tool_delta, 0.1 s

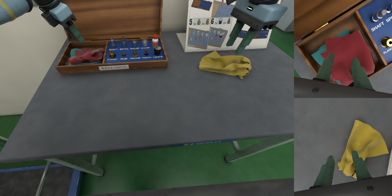R 291 222 382, 1 100 0, -24 1 97, 36. L -280 251 493, 17 96 21, 78 0 -63, 36. Base. Head -4 53. Camera 353, 0 80 60, 100 0 0

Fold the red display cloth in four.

R500500500 L498505499499497508503 B500500500
